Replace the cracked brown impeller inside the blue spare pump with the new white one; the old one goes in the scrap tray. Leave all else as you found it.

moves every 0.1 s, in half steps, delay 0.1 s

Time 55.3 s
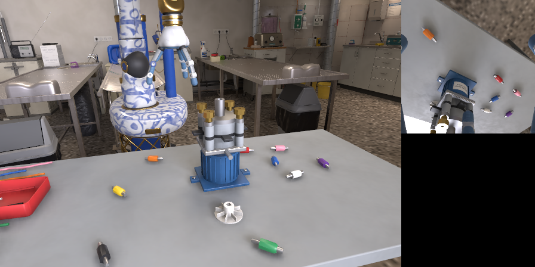C521 R481532448500600500597500522142t500418647i571541647m429541647e437444513

hold
B503501500
B512503500
B523505500
B531507500
B533509501
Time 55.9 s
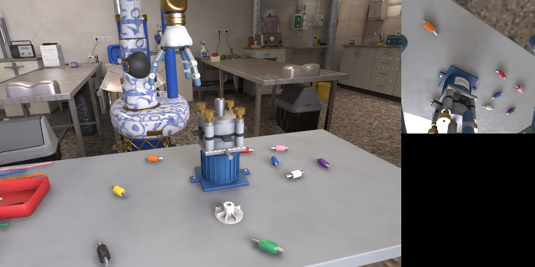C521 R485532440500600500597500522142t500418647i571541647m429541647e441444504

B532508501
B527507500
B517504500
hold
hold
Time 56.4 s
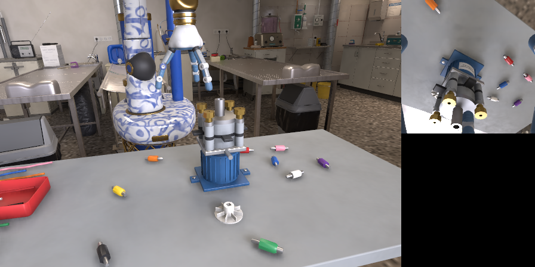C521 R491532429500600500597500523142t500418647i571541647m429541647e447444494

hold
hold
hold
hold
R515492468500532500500t500504500i496498500m504498500
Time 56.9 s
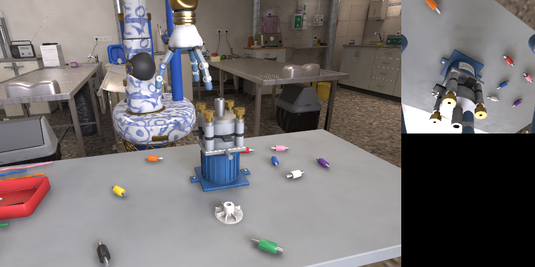C521 R490532429500600500597500522142t500418647i571541647m429541647e447444494

R530484435500566500500t500510500i492495500m508495500
R542480409500592500500t500512500i490494500m510494500
R545478395500606500500t500510500i491495500m509495500
R547480393500608500500t500507500i491495500m509495500
R543486401498600500500t500505500i491495500m509495500
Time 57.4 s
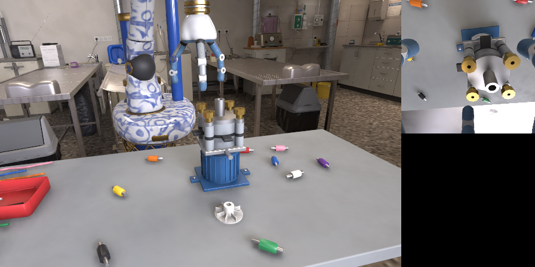C521 R500527408500600501587501450121t500432647i559534647m441534647e460448480

R532494425496578499500t500505500i491495500m509495500
R523502450498552500500t500506500i491495500m509495500
R512502474498526500500t500507500i491495500m509495500
Rt500508500i491494500m509494500
Rt500508500i490494500m510494500
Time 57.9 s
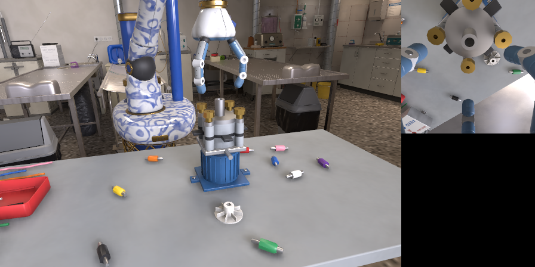C521 R506526393500600500549501413091t500442647i544526647m456526647e472456466

Rt500508500i490494500m510494500
Rt500508500i489494500m511494500
R500500500t500508500i489494500m511494500
Rt500511500i489494500m511494500
Rt500512499i489494499m512493499
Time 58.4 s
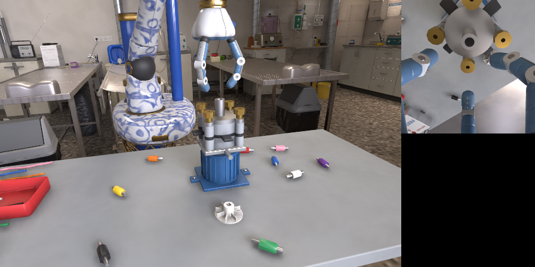C521 R507526393500600500550500413058t500456647i529517647m471517647e472456467

Rt500513499i489493499m511493499
Rt500513500i489493500m511494500
Rt500512500i491495500m509495500
Rt500512500i495498500m504498500
Rt500512500i497498500m503498500
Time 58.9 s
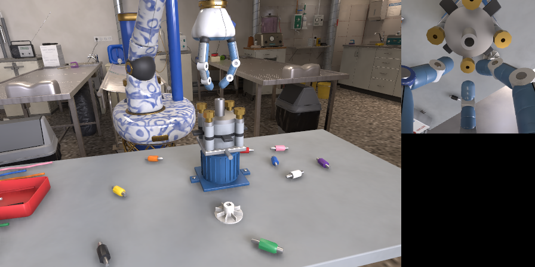C521 R507526393500600500550500413023t500475647i515509647m485509647e472456467

Rt500504499i493496497m507496497
Rt500515492i478487486m523487486
R498500500500514500500t500503500i500501500m499500500
R496504497500544500500t500509497i492495495m508495495
R497506495500574500500t500493504i507506505m493506505
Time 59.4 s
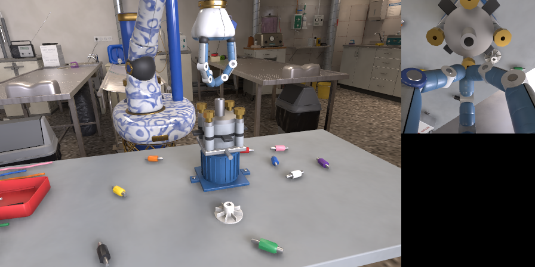C521 R506526393500600500536500407003t500488644i507504643m492503643e472456467

R497508495500596500500t500497502i506504503m494504503e519506506
R495508495500608500500
R495508493498612500500t500500501
R493510492498612502500
R495510495500612500500
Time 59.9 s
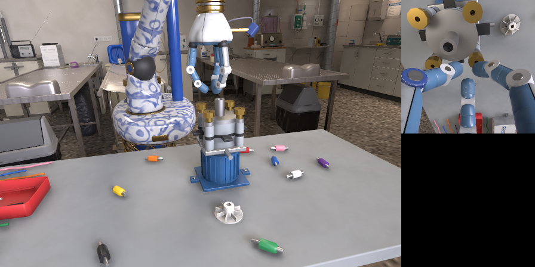C521 R505529391500600500450500413014t500484646i513507646m487507646e476457467

R495508493500614500500
R495508493500614500500
R495510495500612500500
R495510495500612502500e527512506
R495508493500610502500e532516505
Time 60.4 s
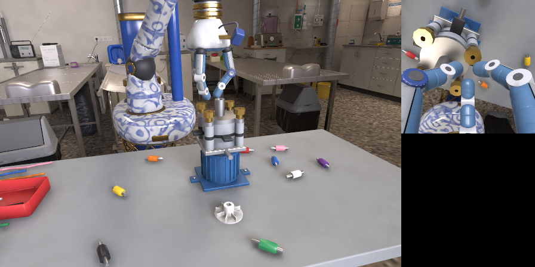C521 R504532390500600501401500514015t500484647i513508646m487507646e483461468

R495508493498606502500
R495508495498590500500
R496504497500564500500
R498502498500540500500
R500502500500518500500
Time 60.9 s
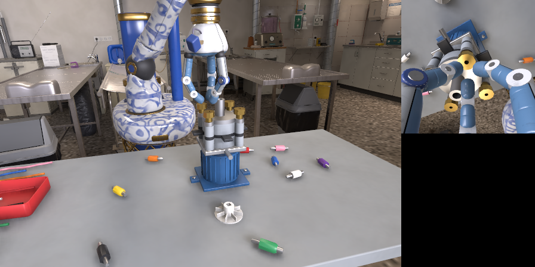C521 R503533388500600500435500576015t500484647i513508646m487507646e487463468

hold
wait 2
R500500500
R500504498
R502510498
R502512498
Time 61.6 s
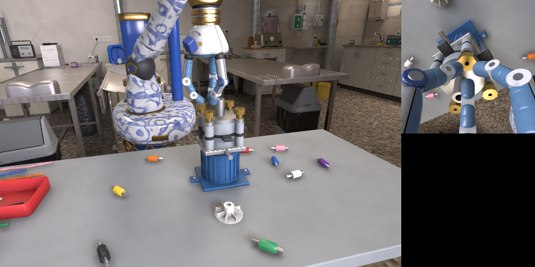C521 R503534388500600500436500577015t500484647i513508646m487507646e488464468

R502510500
R500510500
R500510500
R500510500
R500510500
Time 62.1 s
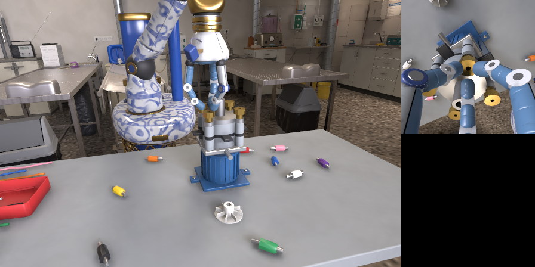C521 R503537388500600500436500577015t500484647i513508646m487507646e488464468

R500510500
R500512500
R500512502
R500500500m500501501
Ri500501501
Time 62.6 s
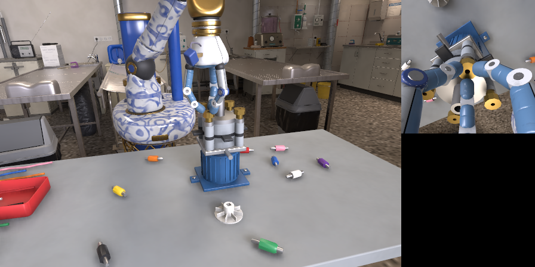C521 R503539388500600500436500577015t500484647i513507646m487506646e489465468

Ri500501501
R500500500
Rm500501500
hold
R500502500m500501500
R502506500
R502510502500486500500
R502510502500440500500
R502510500500400500500
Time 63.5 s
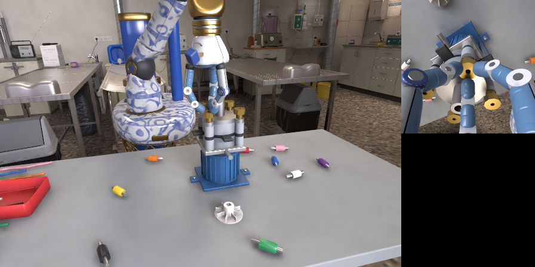C521 R503539388500600500428500570015t500484647i513508646m487507646e487464468

R502508500502384500500
R502508500502380498500i501500502
R502508500502378498500
R502508502500378500500i502499502
R502510502502380500500
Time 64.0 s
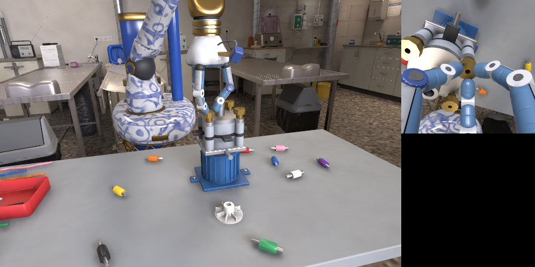C521 R503539388500600499405500469015t500484647i512509646m486508647e480461465

R502510502502380498500i503498502
R502510502502378498500e484496490
R502510502502380500500i504497502
R502510502502380500500
R502510502504380501500i505497502m501500500
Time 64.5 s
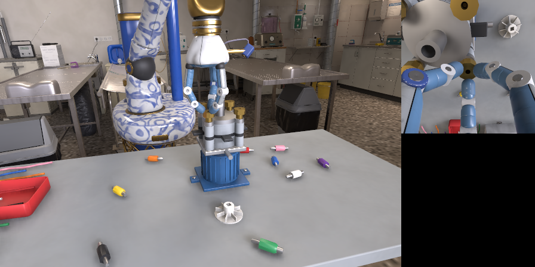C521 R503539388500600499487499401015t500485647i511509646m486508647e475459463

R502510502502380502500
R500510502502380500500
R500508502502380500500i506497502
R500510502502380502500i507497502
R500510502502380502500m501500500
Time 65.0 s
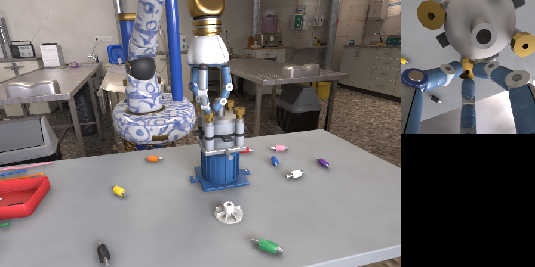C521 R503539388501600499584499445014t500484647i512508646m486508647e469458461

R500508500502380502500
R500508500502380500500t500501500i507498503m501500500
R500508502502380500500m501500500e489502492
R498508500500382500500i507499503e491500494
R500510500500382500500i507500503
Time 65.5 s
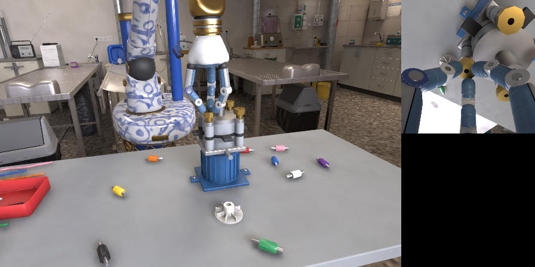C521 R504538388500600500585500552014t500484647i513506646m487508647e465458458

R500510500500380500500m499500500
R500510498500380500500
R500510498500380500500t500502499i507501502
R500510498500394500500
R500510498500440500500i506502502
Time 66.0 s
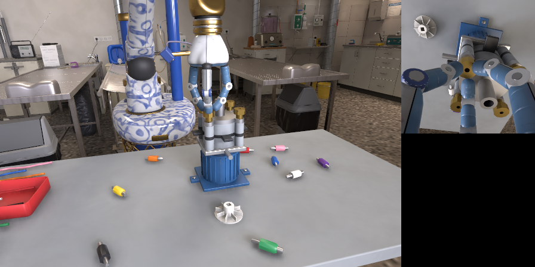C521 R503538388500600500491500600015t500485646i514506647m487508647e461458455

Ri505501502
hold
Rt500499501i504501503
R500506500
R500498500
R500492498500514500500
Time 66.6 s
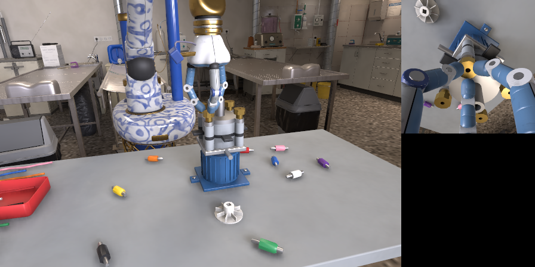C521 R503538388500600500475500597015t500485647i515507647m487508647e460458455

R498492498500560500500i503502502
R500496500500600500500i498500499
R500498500500616500500i496500498
R500498500500618500500i496499498
R500500500498618500500
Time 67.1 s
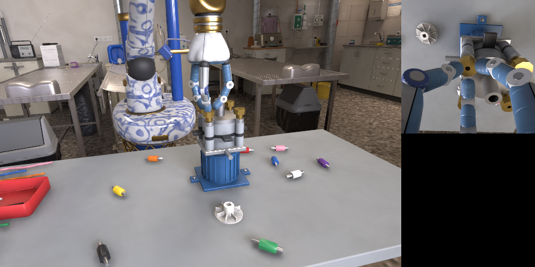C521 R503537388500600500548500588016t500485647i515508648m487508647e463458457

R500500500498616500500
R500500500500618500500
R500500500500618500500e522502511
R500500500500618500500
R500500502500618500500
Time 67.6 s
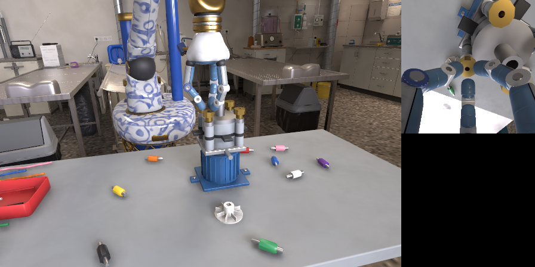C521 R503537388500600500600500506015t500485647i514508647m487508647e467458460

R498500500500620500500
R500500500500618500500
R500500500500618500500
R500500500500618500500
R500500500500616500500
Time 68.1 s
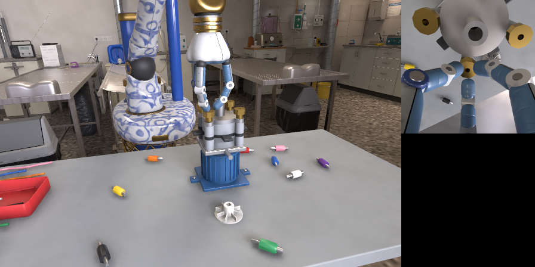C521 R503537388500600500548500412015t500485647i514508647m487508647e472458462

R500500500500618500500
R500500500500618500500e524504511
R500500500500620500500
R500500500500618502500
R498500500500618502500
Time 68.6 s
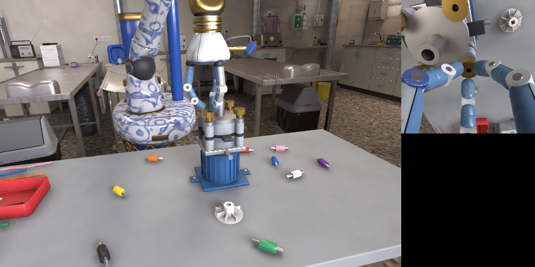C521 R504537388500600500442501418015t500485647i514508647m487508647e477460464

R498500500498618500500
R500502500498602500500
R500512502500560500500
R500518500500504500500
R500512500500442500500
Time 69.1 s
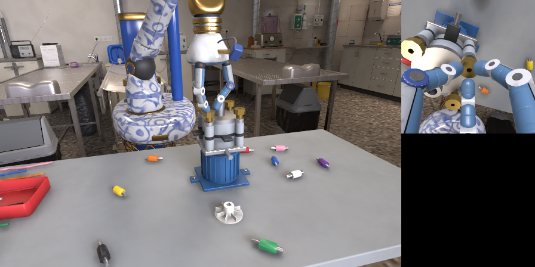C521 R503538388500600500400500497015t500485647i514508647m487508647e482461466

R500512500502398500500
R502510500502382500500
R502510500502380500500e485498493
R502510502500380500500i500500501m501502501
R502510500502380500500m502502501
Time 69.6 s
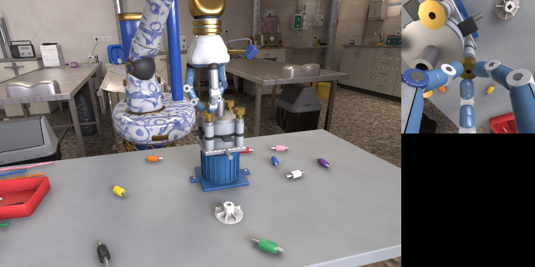C521 R503538388500600500436500423015t500485647i513508646m486506646e478460464

R500510500502378500500m502503501
R502510500502378500500
R502510500502378500500
R502512500502378500500i501500501
R502512500502380500500m503504501
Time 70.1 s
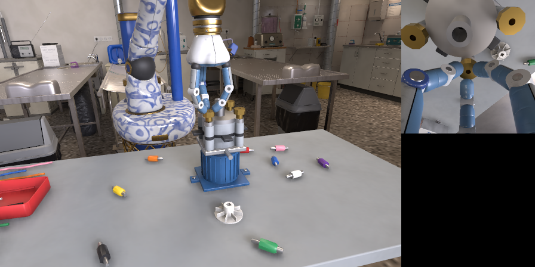C521 R503538388500600499551499414015t500485647i513507646m485506647e471458461

R502510500502378500500
R502510500504378501500
R502512500504378501500t500500499m503505500
R502512502502378500500i501502501e489502492
R502512502502378500500
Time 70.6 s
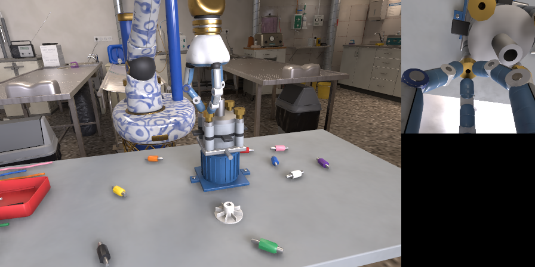C521 R503538388500600500600500509014t500485647i513507646m486506646e466458459

R502510502502380500500m503506500
R502510500502376500500
R500510500500380500500t500500501m502504501
R502510498500378500500i503502502
R502510498500378500500m500499500
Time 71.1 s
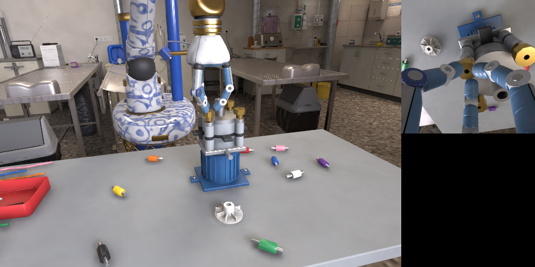C521 R503538388500600500535500594015t500485646i512508646m489512647e462458456

R502510500500392500500i504501502
R502510500500438498500m499498500
R504510501502478498500t500498501m499498500
Ri504501502m498497500
R502510500500498500500m498496500
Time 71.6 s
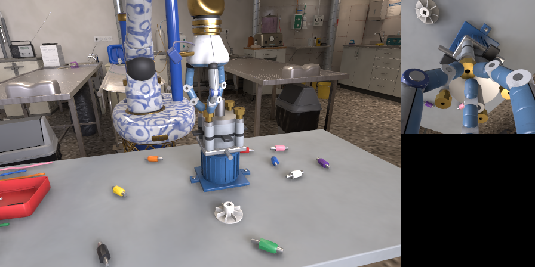C521 R503538388500600500475500597014t500486646i513508646m488511647e460459455

R502510500i504501502m498496500
Rm498497500
R502506500t500497501
R502498500
R502492498502512500500
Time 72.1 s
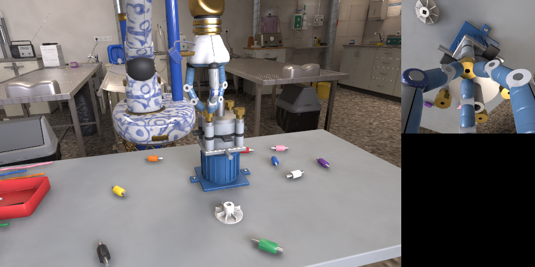C521 R503538388500600500475500597016t500484647i514508647m486506647e460458455

R500492500500558500500t500499501i503501502m501501500
R500496500498600500500t500501500i499499500
R500498500500614500500i497499499
R500500500500616500500t500502499i497499498
R500500500500618500500e522498513
